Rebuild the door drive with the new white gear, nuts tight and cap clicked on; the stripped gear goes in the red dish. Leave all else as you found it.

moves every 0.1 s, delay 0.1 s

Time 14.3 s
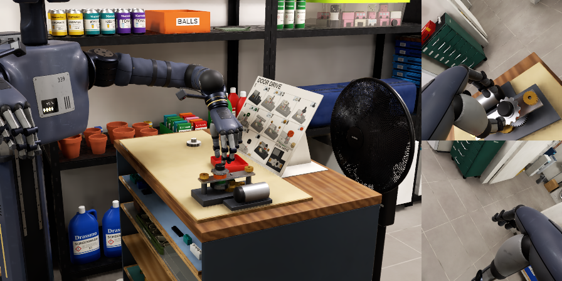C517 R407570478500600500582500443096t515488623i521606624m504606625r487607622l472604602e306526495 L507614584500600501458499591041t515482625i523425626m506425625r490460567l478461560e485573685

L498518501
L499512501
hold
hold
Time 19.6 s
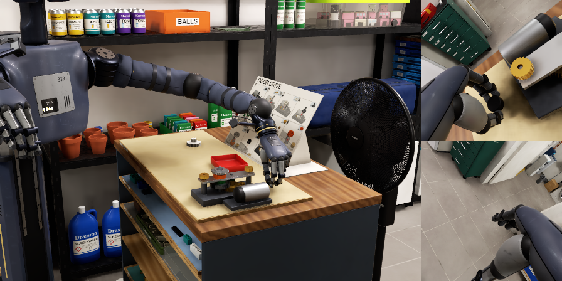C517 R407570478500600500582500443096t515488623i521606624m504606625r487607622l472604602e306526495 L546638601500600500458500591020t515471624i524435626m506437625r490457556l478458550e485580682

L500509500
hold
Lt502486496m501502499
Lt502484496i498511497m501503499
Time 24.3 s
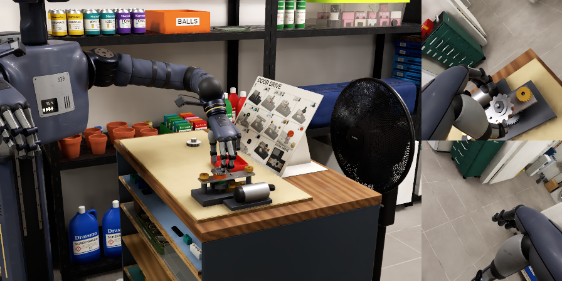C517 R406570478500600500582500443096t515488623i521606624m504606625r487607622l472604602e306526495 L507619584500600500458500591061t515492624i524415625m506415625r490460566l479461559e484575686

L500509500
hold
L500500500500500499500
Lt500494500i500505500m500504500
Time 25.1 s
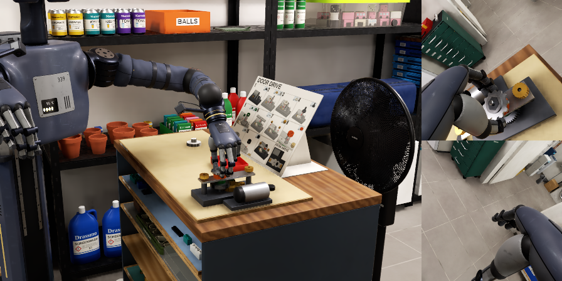C517 R407570478500600500582500443096t515488623i521606624m504606625r487607622l472604602e306526495 L507622584500600500458500591044t514483625i524425625m506425625r490460566l479461559e484576686

Lt501492498i499501499m500499499r500500498l500499498
Lt502487497i499504499m500502498r500500497l501500497
Lt501489498i499506499r500500497l501500497
Lt501488498i499509499m500507499r500500497l501500498
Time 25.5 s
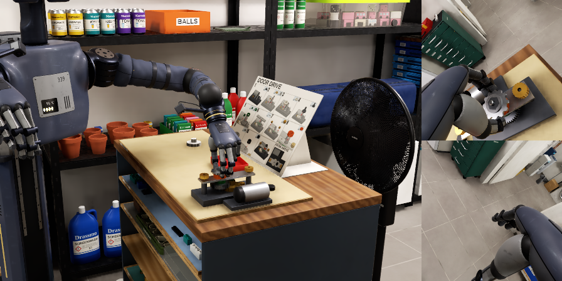C517 R407570478500600500582500443096t515488623i521606624m504606625r487607622l472604602e306526495 L507622584500600500458500591043t515481624i524423625m506423625r490460564l479461557e484576686

Lr500500497l500500498
Lr500500497l500500498
Lm500505499r500500497l500500498
hold
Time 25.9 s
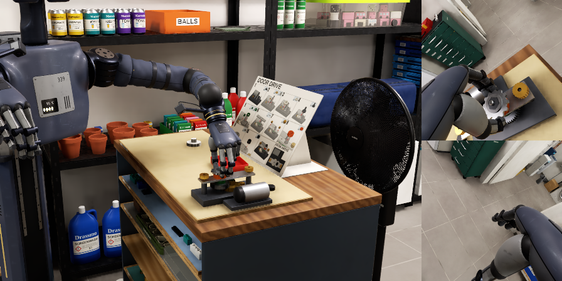C517 R407570478500600500582500443096t515488623i521606624m504606625r487607622l472604602e306526495 L507622584500600500458500591042t515482624i524424625m506425625r490460560l479461554e484576686

L500498500r500499498l500499498
L500491500
L500482500
L501476501r499499498l500499499
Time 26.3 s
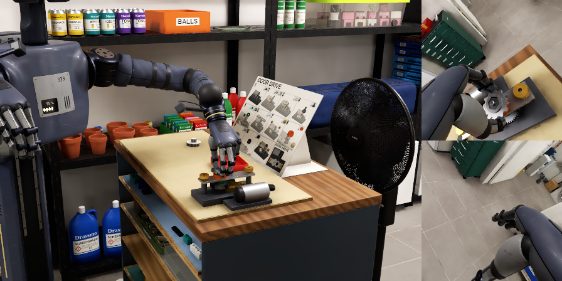C517 R407570478500600500582500443096t515488623i521606624m504606625r487607622l472604602e306526495 L507619584500600500458500591042t515482624i524424625m506425625r490459558l479460552e484575686

L505476502
L521487509e500490504
L540500517r500498499l500499499
L554509524
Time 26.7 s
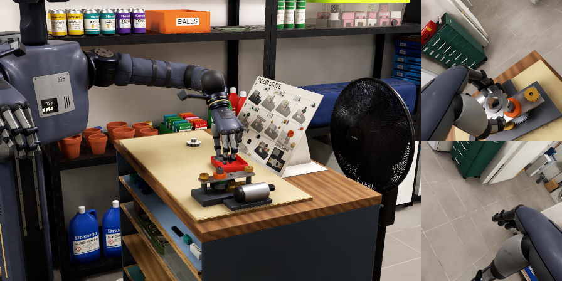C517 R406570478500600500582500443096t515488623i521606624m504606625r487607622l472604602e306526495 L513612587501600500458500591042t515482624i524424625m506425625r490458556l478459551e485572687

L559513526
L556515524
L548516521
L534516515
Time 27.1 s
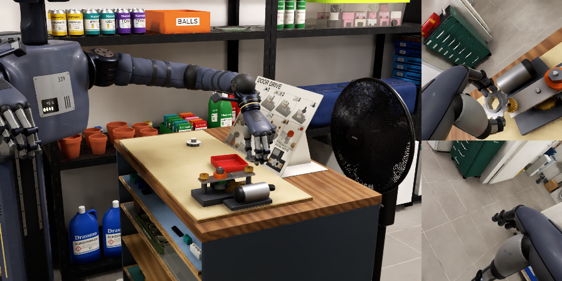C517 R407570478500600500582500443096t515488623i521606624m504606625r487607622l472604602e306526495 L537618597500600500458500591042t515482624i524424625m506425625r490457556l478458551e485574685

L520514509
L508509504
hold
hold
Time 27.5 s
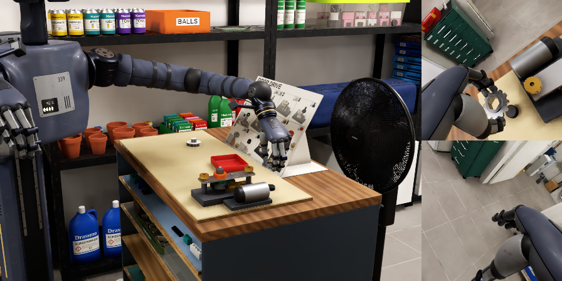C517 R407570478500600500582500443096t515488623i521606624m504606625r487607622l472604602e306526495 L545623601500600500458500591042t515482624i524424625m506425625r490457556l478458551e485575683

L500499500
L500500500
L501504501
L502508502
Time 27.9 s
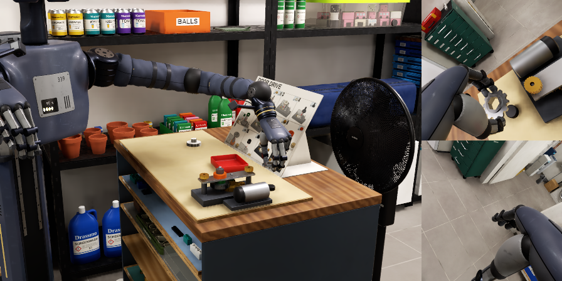C517 R407570478500600500582500443096t515488623i521606624m504606625r487607622l472604602e306526495 L545623601500600500458500591042t515482624i524424625m506425625r490457556l478458551e485576684

L501511501
L500514500t500488499
L500515500
L500515500
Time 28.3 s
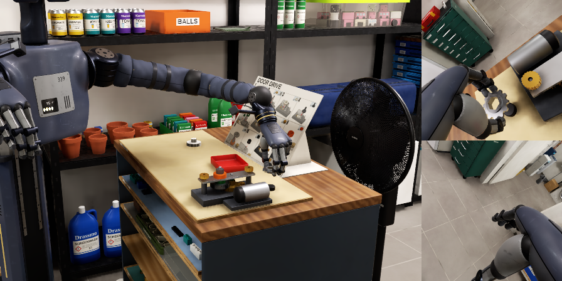C517 R407570478500600500582500443096t515488623i521606624m504606625r487607622l472604602e306526495 L546629601500600500458500591043t514482624i524424625m506425625r490457556l478458551e485578683

L500515501
L500515501
L500514500
L499513500
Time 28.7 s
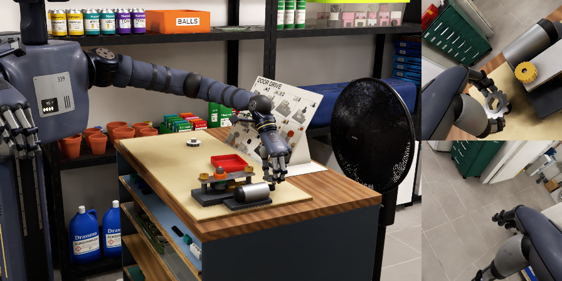C517 R407570478500600500582500443096t515488623i521606624m504606625r487607622l472604602e306526495 L546635601500600500458500591042t514482625i524424625m506425625r490457556l478458551e485580682

L499507500
hold
L500500500
hold
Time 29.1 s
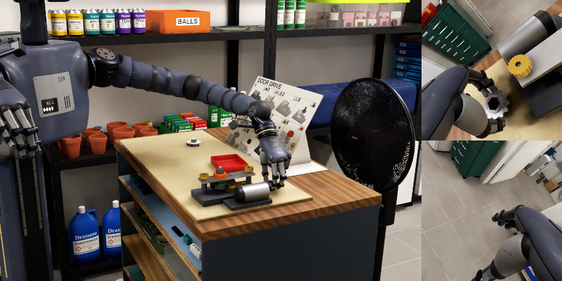C517 R407570478500600500582500443096t515488623i521606624m504606625r487607622l472604602e306526495 L546638601500600500458500591042t514482625i524424625m506425625r490457556l478458551e484581682

Lt501490498i499506499m500504499
Lt500497500i500502500m500501500
Lt500501500i500499500m500499500
Lt500502500i500498500m500498500
Lt500503500i500497500m500497500
Lt500504500i500496500m500496500
Lt501508500i500493500m500492500r500502504l500502503
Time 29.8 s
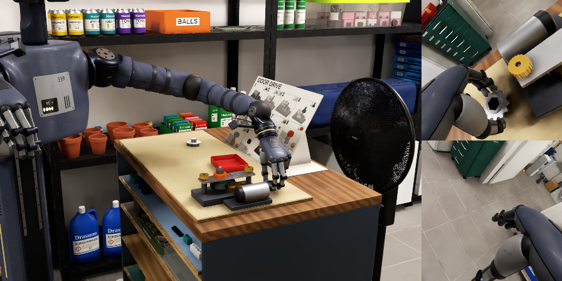C517 R407570478500600500582500443096t515488623i521606624m504606625r487607622l472604602e306526495 L546638601500600500458500591049t514485625i524421625m506422625r490457556l478458551e484581682

Lt501506500r500501504l500501503
Lr500502507l501502506
Lr500500504l501500504
L500498500r500500503l500500503
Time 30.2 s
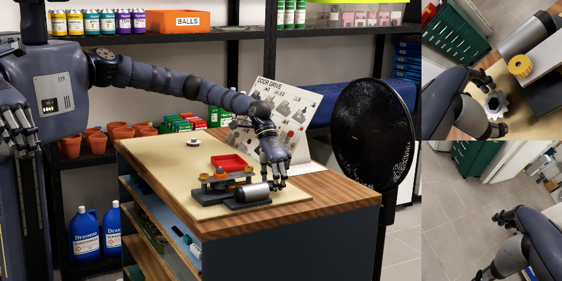C517 R407570478500600500582500443096t515488623i521606624m504606625r487607622l472604602e306526495 L546638601500600500458500591062t515492625i524415625m506415625r490459562l478460556e484581682

L500491500r500500502l500500502e502493501
L500482500r500500502
L500475500
L500472500m501500500r500501501l501500501
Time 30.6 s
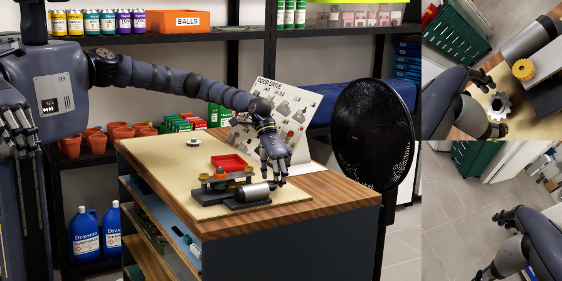C517 R407570478500600500582500443096t515488623i521606624m504606625r487607622l472604602e306526495 L546633601500600500458500591062t515492625i524415625m506415625r490459565l478460558e485578683

L500470500r500501501
L497470499500500501500t500497500i500504500m500504500l500501501
L485475493t500496500i500505500m500505500
L471480486i500505500m500505500
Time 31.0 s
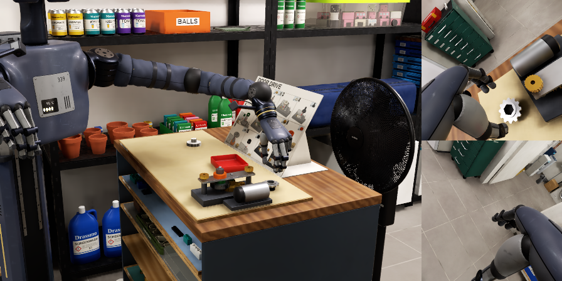C517 R407570478500600500582500443096t515488623i521606624m504606625r487607622l472604602e306526495 L544620601500600500458500591059t515491625i524417625m506417625r490460566l479461559e485574684

L456485481t500497500
L447488477t500500499i500501500m500501500
L444490475t500495500i500503500m500502500r500500499l501500499e499495504
L446492476t500498500i499500500m500501500r500500501l501500500
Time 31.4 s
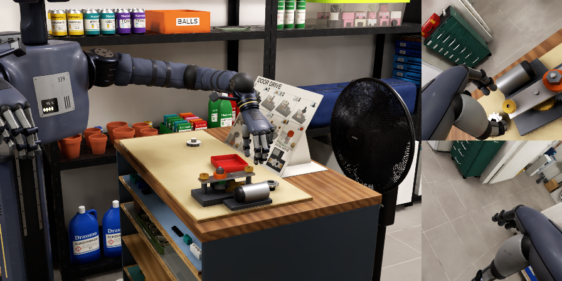C517 R406570478500600500582500443096t515488623i521606624m504606625r487607622l472604602e306526495 L525614592500600500458500591052t515488624i524421625m506420625r490460566l478461560e484572687

L455497479i500499500r500500501
L467503484m500499500
L482510492
L493515498
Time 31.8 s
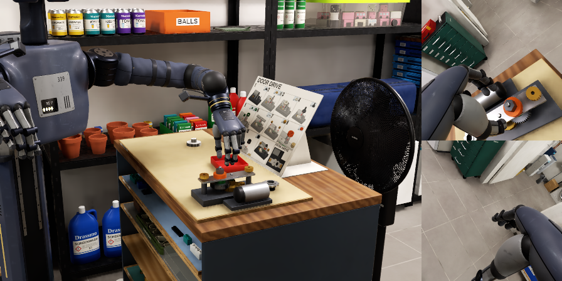C517 R406570478500600500582500443096t515488623i521606624m504606625r487607622l472604602e306526495 L507614584500600500458500591050t515486625i524421625m506421625r490460566l479461560e485573685

L499511500500500500500
hold
hold
hold
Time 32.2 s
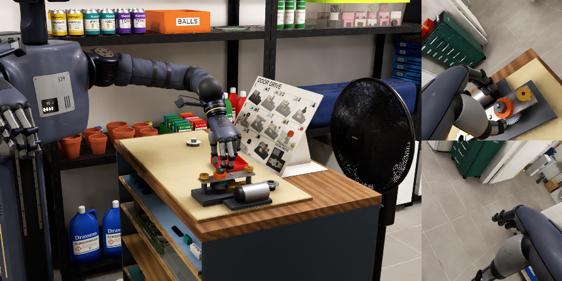C517 R407570478500600500582500443096t515488623i521606624m504606625r487607622l472604602e306526495 L507617584500600500458500591050t515486625i524421625m506420625r490460566l479461560e485574685

L500507500
L501514501
L500517501
L500514500
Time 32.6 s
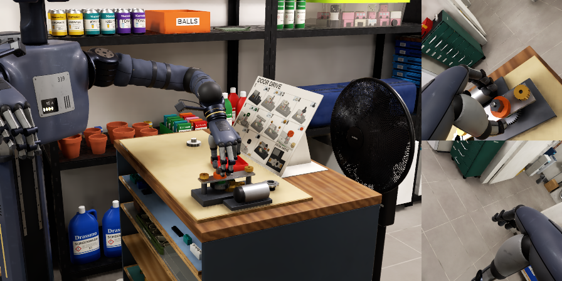C517 R407570478500600500582500443096t515488623i521606624m504606625r487607622l472604602e306526495 L507622584500600500458500591050t515486625i524421625m506420625r490460566l479461560e484576685

L500509500
L500503500
hold
Lt500496500i500504500m500504500
Lt500488500i500512500m500512500
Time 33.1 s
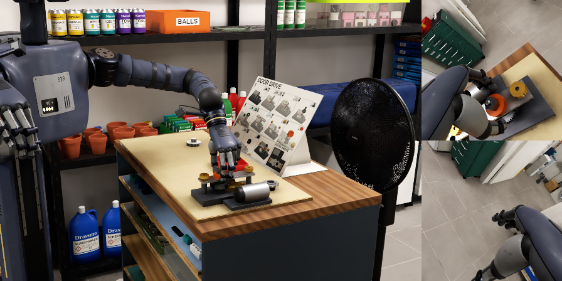C517 R406570478500600500582500443096t515488623i521606624m504606625r487607622l472604602e306526495 L507624584500600500458500591050t515486625i524421625m506421625r490460566l479461560e484577685

Lt500488500i500512500m500512500
Lt500489500i500511500m500511500
Lt500498499i499500499m500499499r500500499
Lt501492497i499502498m500500498r500500497l500500498
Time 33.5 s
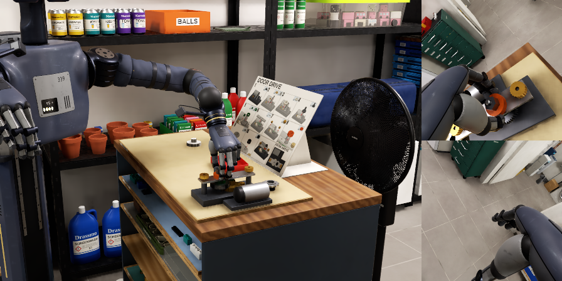C517 R406570478500600500582500443096t515488623i521606624m504606625r487607622l472604602e306526495 L507624584500600500458500591032t515478625i524431626m507431626r490460566l479461560e484577685

Lt502486496i499504498m500503498
Lr500500497l501500497
Lt501487498i499508499m500506499r500500497
Lr500500497l501499497
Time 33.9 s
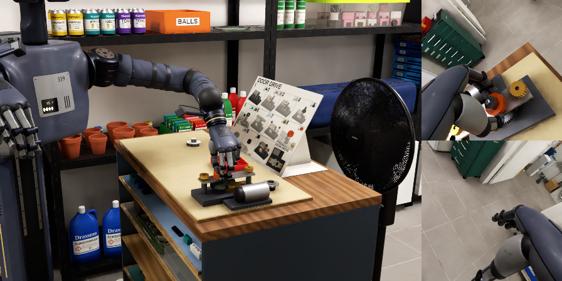C517 R407570478500600500582500443096t515488623i521606624m504606625r487607622l472604602e306526495 L507624584500600500458500591032t515477624i524429625m507430625r490460563l479461557e484577685

Lt501487497r500500497
Lr500500497l500500498
Lr500499497l500500498
L500498500
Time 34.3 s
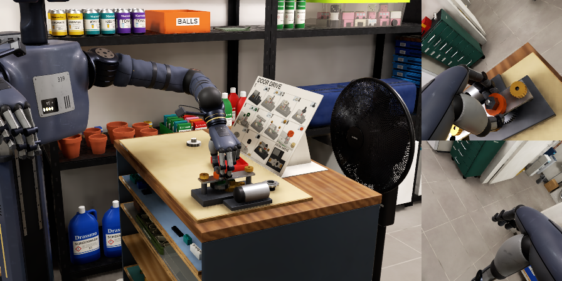C517 R407570478500600500582500443096t515488623i521606624m504606625r487607622l472604602e306526495 L507624584500600500458500591031t515477624i524430625m507430625r490460559l479460554e484577685

L500492500
L500484500r499499498l500499499
L500479500
L501477500
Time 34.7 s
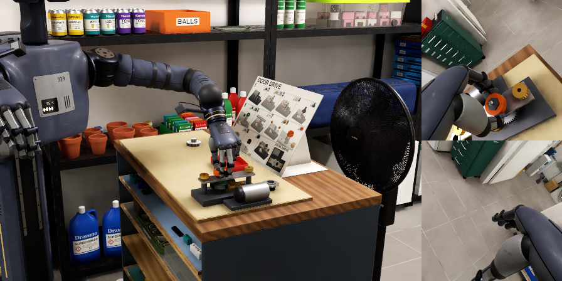C517 R407570478500600500582500443096t515488623i521606624m504606625r487607622l472604602e306526495 L507620584500600500458500591031t515477624i524430625m507430625r490459557l479460552e485575685

L505479502r500498499l500499499
L513482506
L528494512
L542506519e498496506
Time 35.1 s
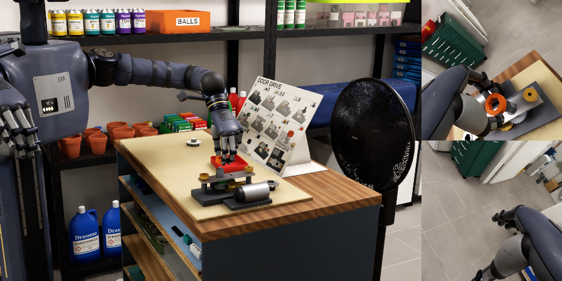C517 R406570478500600500582500443096t515488623i521606624m504606625r487607622l472604602e306526495 L511611586500600500458500591031t515477624i524430625m507430625r490457556l478458551e485572686

L552513523e498498505
L555513524
L550512522
L543511519
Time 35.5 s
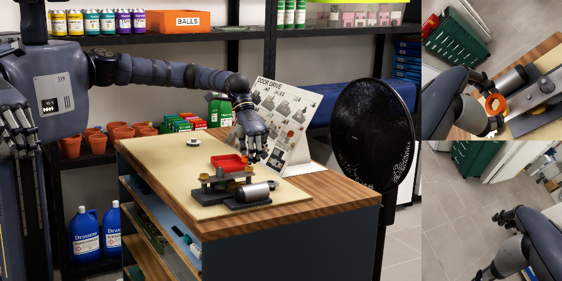C517 R407570478500600500582500443096t515488623i521606624m504606625r487607622l472604602e306526495 L533617595500600500458500591031t515477624i524430625m507430625r490457556l478458551e485573686

L532508514
L521505509
L510502504
hold
